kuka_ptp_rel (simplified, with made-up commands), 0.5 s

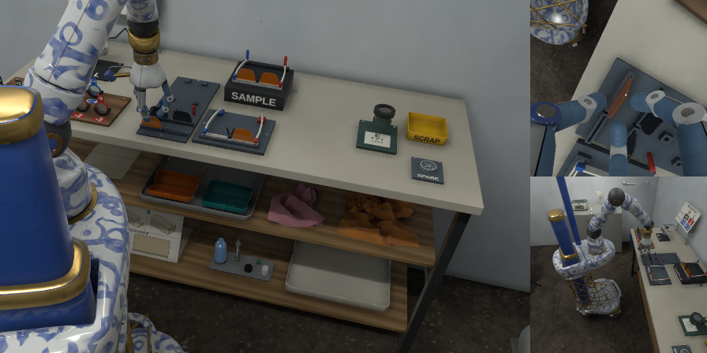R joints 62 33 42 116 -32 44 24, 418 -188 62, -2 0 -100, 92 -40 -1, 29, tips 0 -22 147, 19 12 147, -19 11 146. Torso joints 519. Base. Camera -744 -221 798, 75 -19 -63, -18 -98 7

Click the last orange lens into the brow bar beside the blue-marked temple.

PTP_REL {A1 -1.30, A2 1.39, A3 -1.24, A4 0.50, A5 -2.09, A6 -1.59, A7 1.57}
GRIP(29.0)
